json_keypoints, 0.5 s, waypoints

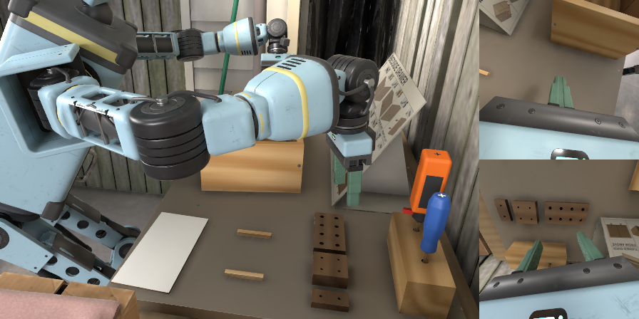R 573 -456 155, 9 -3 -100, 13 99 -2, 68. L 650 214 129, -15 -59 -79, -97 25 0, 0. Base. Camera 242 -1042 551, 19 87 -46, 98 -22 0
{"right": {"points": [562.5, -452.1, 274.9, 567.0, -499.7, 156.4, 578.6, -412.6, 154.4]}, "left": {"points": [667.4, 284.5, 223.9, 640.0, 216.1, 128.7, 659.3, 211.1, 128.8]}, "base": [0.0, 0.0, 0.000]}

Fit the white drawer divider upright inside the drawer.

{"right": {"points": [565.3, -447.9, 233.4, 562.4, -491.8, 113.5, 567.8, -404.2, 113.4]}, "left": {"points": [667.2, 284.4, 224.2, 639.8, 216.0, 129.0, 659.2, 211.0, 129.1]}}
